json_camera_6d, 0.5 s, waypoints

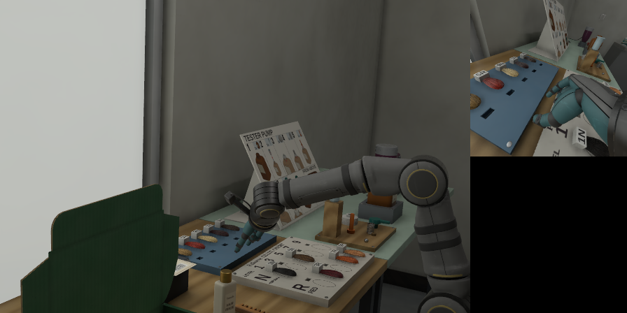R 21 210 1431, -49 77 41, 49 -15 86, 28, tips 12 11 104, 12 67 106, 5 37 62. Base. Camera 521, 5 -98 -19
{"arm": {"position": [0.021, 0.210, 1.431], "rotation": [-0.722, -0.622, 0.301, 0.488, -0.151, 0.860], "gripper": 0.028, "thumb": [0.012, 0.011, 0.104], "index": [0.012, 0.067, 0.106], "middle": [0.005, 0.037, 0.062]}, "base": [0.000, 0.000, 0.000]}

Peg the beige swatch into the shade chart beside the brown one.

{"arm": {"position": [-0.141, 0.198, 1.473], "rotation": [-0.605, -0.767, 0.211, 0.489, -0.149, 0.860], "gripper": 0.028, "thumb": [0.013, 0.011, 0.104], "index": [0.012, 0.067, 0.105], "middle": [0.005, 0.037, 0.062]}, "base": [0.000, 0.000, 0.000]}
